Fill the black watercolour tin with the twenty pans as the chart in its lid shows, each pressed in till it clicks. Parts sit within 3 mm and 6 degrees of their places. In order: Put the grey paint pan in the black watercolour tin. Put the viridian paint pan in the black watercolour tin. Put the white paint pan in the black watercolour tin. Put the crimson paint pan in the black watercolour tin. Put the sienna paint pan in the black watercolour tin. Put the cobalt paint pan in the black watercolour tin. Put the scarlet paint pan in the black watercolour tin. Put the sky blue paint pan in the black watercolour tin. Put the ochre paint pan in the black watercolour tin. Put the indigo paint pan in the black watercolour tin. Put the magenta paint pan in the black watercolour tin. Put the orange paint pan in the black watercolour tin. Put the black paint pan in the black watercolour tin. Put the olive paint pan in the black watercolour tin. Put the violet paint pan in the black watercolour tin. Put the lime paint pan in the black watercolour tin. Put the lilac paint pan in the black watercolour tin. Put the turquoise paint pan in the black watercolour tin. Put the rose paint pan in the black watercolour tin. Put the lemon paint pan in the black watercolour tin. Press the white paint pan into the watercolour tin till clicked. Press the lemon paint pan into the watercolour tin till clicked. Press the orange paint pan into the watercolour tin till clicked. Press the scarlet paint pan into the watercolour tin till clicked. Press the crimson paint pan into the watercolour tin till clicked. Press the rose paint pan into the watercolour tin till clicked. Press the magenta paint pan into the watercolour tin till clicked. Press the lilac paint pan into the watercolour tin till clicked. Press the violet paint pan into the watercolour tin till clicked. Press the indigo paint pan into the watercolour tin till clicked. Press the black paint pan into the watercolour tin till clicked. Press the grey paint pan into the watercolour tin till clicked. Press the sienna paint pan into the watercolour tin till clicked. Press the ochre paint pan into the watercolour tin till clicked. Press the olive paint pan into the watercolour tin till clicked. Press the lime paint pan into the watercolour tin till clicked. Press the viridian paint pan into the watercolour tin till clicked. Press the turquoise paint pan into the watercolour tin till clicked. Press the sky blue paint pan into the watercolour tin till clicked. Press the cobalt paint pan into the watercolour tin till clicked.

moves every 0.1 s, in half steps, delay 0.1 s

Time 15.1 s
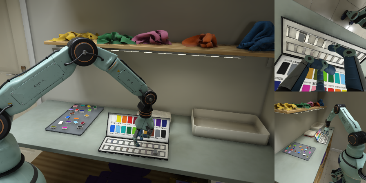C521 R506651464496600502406496534046t500528602i528516647m472516647e446534436

R398500531503520506500
R398500531503520506500
R397500533503520506500
R397500533503520506500
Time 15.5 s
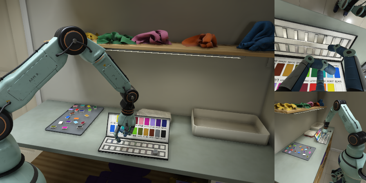C521 R484651471492600505413491548046t500528602i528516647m472516647e436525440

R399500534503520506500
R400500536503520506500
R404500546503520506500
R410500554503520506500
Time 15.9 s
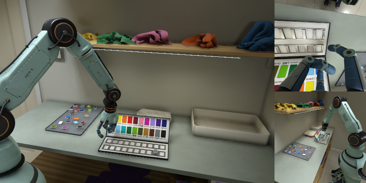C521 R461651479490599508422487561046t500528602i528516647m472516647e425519443

R418500565505520507500
R428500576506520506500
R439500587504518505500
R453500595504518505500
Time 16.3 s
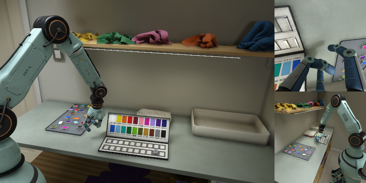C521 R442651493487598513432482571046t500528602i528516647m472516647e417518449

R466500601507520504500
R477500602507520504500
R483500604507520504500
R487502606507520504500
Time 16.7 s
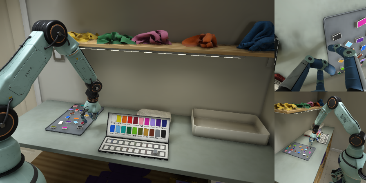C521 R434651515487597518444477580046t500528602i528516647m472516647e412523457

R487502609505520503500
R487500609505520503500
R488500607508520502500
R488500607508520502500
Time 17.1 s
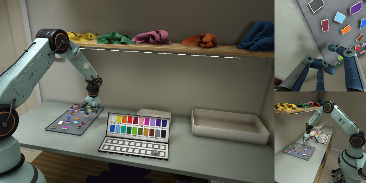C521 R430651539488596523458474587046t500528602i528516647m472516647e410532466

R488502607508520502500
R488502607509520501500
R490504601507518500500
R490508592506518501500
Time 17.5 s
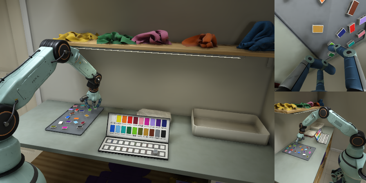C521 R427651562490595530472469591046t500528602i528516647m472516647e408544475

R494516566
R498520538503504499500
R500512516
hold
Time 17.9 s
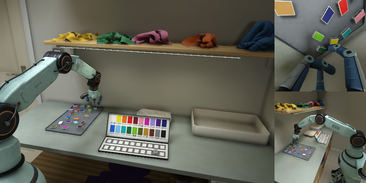C521 R426654577492594533480467592046t500528602i528516647m472516647e407558482

hold
hold
hold
hold
R503514499
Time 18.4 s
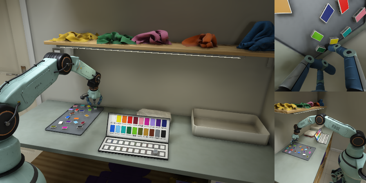C521 R426654578492594533480466592046t500528602i528516647m472516647e407558482

R503526499501500498500
R502530501
R500524500
R500514500
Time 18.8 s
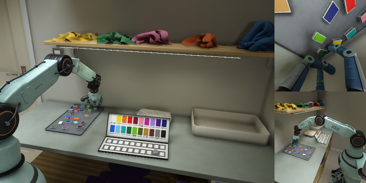C521 R426659578493594533480466592046t500528602i528516647m472516647e407561483

hold
hold
hold
Ri492495500m508495500
Ri487492500m513493500
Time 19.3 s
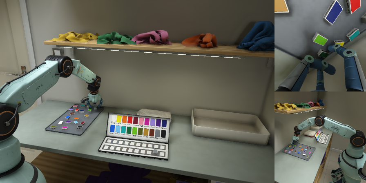C521 R426661578493594534480466592046t500528602i528516647m472516647e407562483

hold
hold
hold
Ri496499499m504498499
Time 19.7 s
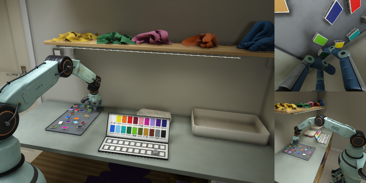C521 R426661578493594534480466592029t500528602i517509647m483510647e407562483

Ri495498498m505497498
Ri493498498m507497498
Ri492498498m508497497
Ri491499497m508498497
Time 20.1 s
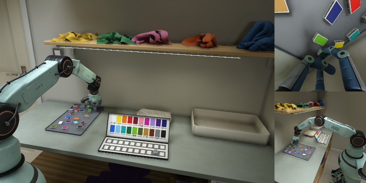C521 R426660578493594534480466592027t500528602i516508647m484508647e407562483

Ri490499497m509499497
hold
R500498500
R500482496
R502466485
R507460453500504500500
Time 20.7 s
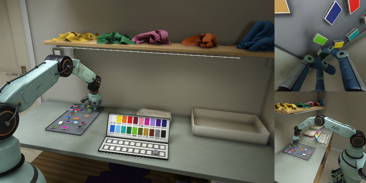C521 R426659577493594533480466592027t500528602i515508647m484508647e407561483

R512468421500506500500
R513478403500506500500
R513492399499508502500
R514498397499508502500
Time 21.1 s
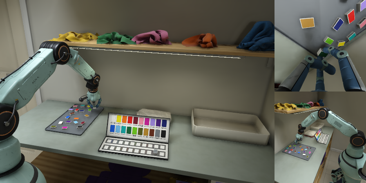C521 R428652562494594535483465592027t500528602i515508647m484508647e407543475

R514500397498508499500
R511500398498506499500
R512500396497506501500
R513500394494508503500
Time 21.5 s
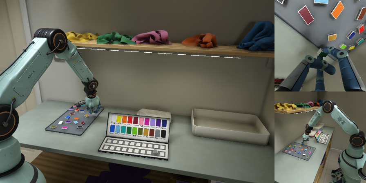C521 R431652540497594535488465593027t500528602i515508647m484508647e409529465

R516500398488508505500
R517502399487508506500
R519502400488508509500
R527500402489508507500
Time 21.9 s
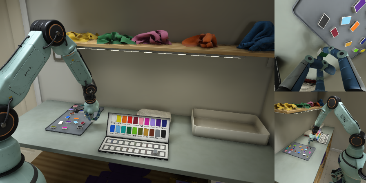C521 R435652516496595530495470595027t500528602i515508647m484508647e411521456

R538500404491508507500
R547502407494508506500
R553500413497508505500
R563500416501508503500
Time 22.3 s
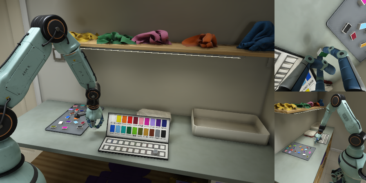C521 R443652495492597525503475597027t500528602i515508647m484508647e416517447

R571502423503508499500
R577502432504508498500
R581500436505508496500
R585500441504506493500
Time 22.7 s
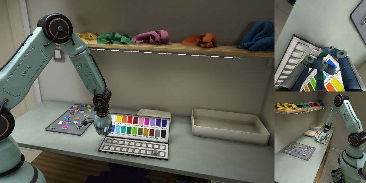C521 R458652478493596528509473596027t500528602i515508647m484508647e425517439

R586502444505506491500
R580506450505506491500
R573510455505506491500
R551516468503504490500
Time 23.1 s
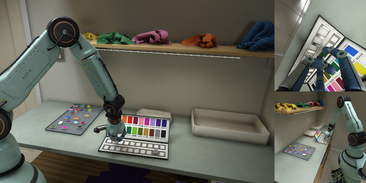C521 R477652465499595532512468594027t500528602i515508647m484508647e434519431

R526518483502502492500
R511512493
R503504499499500497500
hold
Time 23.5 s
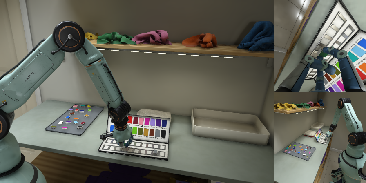C521 R485656461504594534512466593027t500528602i515508647m484508647e439522429

hold
R502510501
R504522500501502498500
R503522499
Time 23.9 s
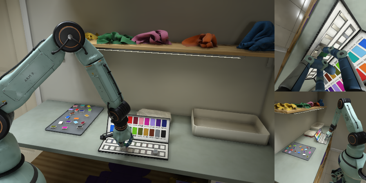C521 R485657461505594534511466593027t500528602i515508647m484508647e440523429

R500516500
hold
hold
Ri499501499m502501499
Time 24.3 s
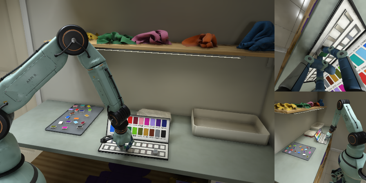C521 R485660461506594534512465593026t500528602i515508647m484508647e442525430

Ri499502498m503502498
Ri509506499m492506499
Ri511507498m490507498
Ri512507499m489506498
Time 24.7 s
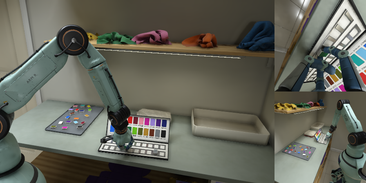C521 R485660461506594534512466593029t500528602i518510646m483510646e442525430

Ri509505500m490505500
Ri504502501m495502501
Ri500500501m499501502
hold
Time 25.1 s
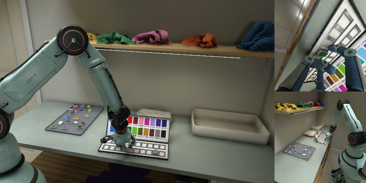C521 R485660461506594534512466593047t500528602i529517646m471516646e442525430

hold
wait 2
R498482503498500503500
R490464508496498507500
R470460520496484502500
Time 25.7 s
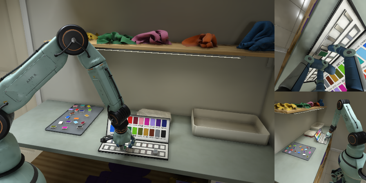C521 R485659461505594533512466593046t500528602i528516646m472516647e441524430

R451466532497470498500
R440476539495466497500
R435488543494466499500
R434496545494466499500
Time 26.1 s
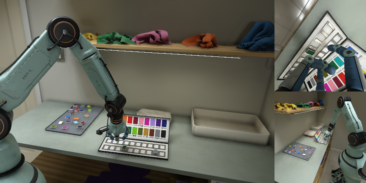C521 R475651467500595530495470595046t500528602i528516646m472516647e433518432

R434500545493464500500
R434500545493464500500
R434500545494466499500
R434500545494466499500
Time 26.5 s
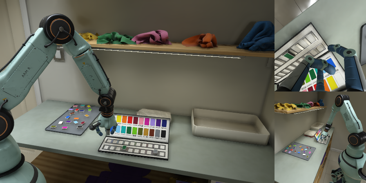C521 R460651477493597524469475592046t500528602i528516646m472516647e425517439

R434500545494466499500
R434500545495466497500
R433500544495464497500
R433500544495466497500
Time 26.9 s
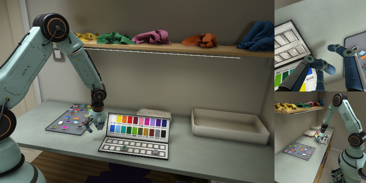C521 R446651487490598517446480582046t500528602i528516646m472516647e418516445

R434500545495466497500
R434498545495466497500
R434498545496466495500
R434500545496466495500
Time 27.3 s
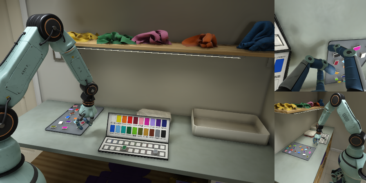C521 R431651496489599510426486565046t500528602i528516646m472516647e410517451

R434500545496466495500
R434500545498466496500
R434502545499466495500
R434502542499466495500
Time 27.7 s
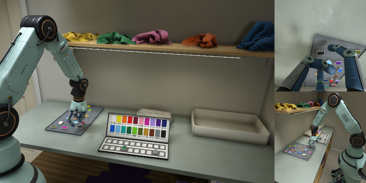C521 R416651506492600504411491544046t500528602i528516646m472516647e402518457

R433500544499466495500
R433500544499464495500
R433500544499466495500
R435502543500466493500
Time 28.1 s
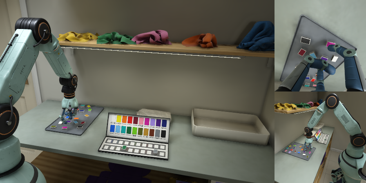C521 R401651516496600501402496518046t500528602i528516646m472516647e393521462

R437506540500468493500
R454510531499482497500
R473514519500494500500
R489510507
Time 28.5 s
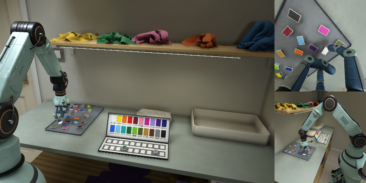C521 R388652524501600499400501497046t500528602i528516646m472516647e386525467

R497502501502500501500
R500500500
hold
R500504500
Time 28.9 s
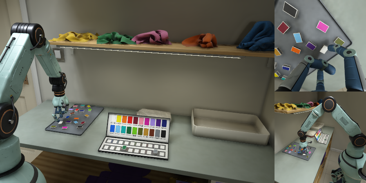C521 R386653525500600500400500497046t500528602i528516646m472516647e385526468

R498514499
R497528501
R499530502500498500500
R500524500
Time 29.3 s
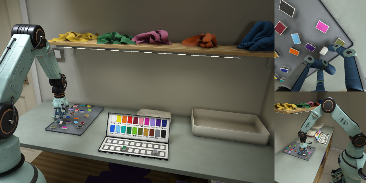C521 R386657525500600500400500497046t500528602i528516646m472516647e385528470

R500514500
hold
R500500500
hold
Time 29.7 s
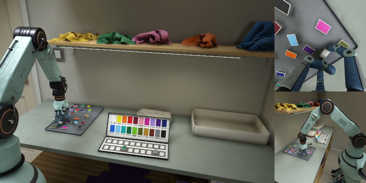C521 R386660526500600500400500496046t500528602i528516646m472516647e385530471

Ri492495500m508495500
hold
Ri493496500
hold
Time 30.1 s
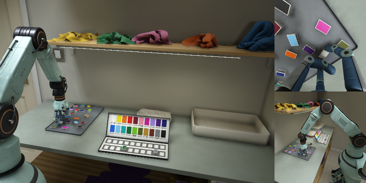C521 R386660525500600500400500496037t500528602i522512647m478513647e385530471

Ri496499500m504498499
Ri494499500m506498498
Ri493499499m508498497
Ri492498498m509498497
